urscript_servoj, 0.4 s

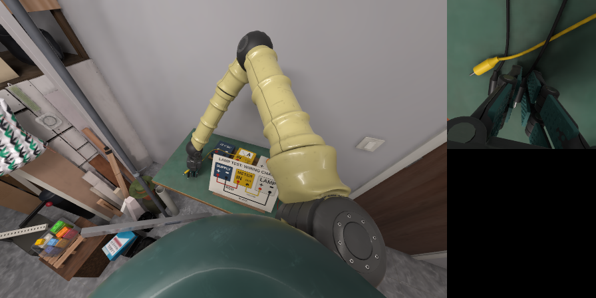R joints 111 26 24 114 -100 -25 -60, 634 -173 19, 9 11 -99, -57 -81 -14, 12. Torso joints 829. Base. Head -34 49. Camera 114 -44 815, 55 -36 -75, -55 -83 0
servoj([1.9390, 0.4550, 0.4248, 1.9860, -1.7494, -0.4329, -1.0530])
rq_move(228)
set_torso([0.829])
set_base([0.000, 0.000, 0.0000])
set_head([-0.5861, 0.8498])

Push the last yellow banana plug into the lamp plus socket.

servoj([1.9465, 0.4582, 0.4254, 1.9937, -1.7625, -0.4340, -1.0382])
rq_move(255)
set_base([0.000, 0.000, 0.0001])
set_head([-0.5838, 0.8500])
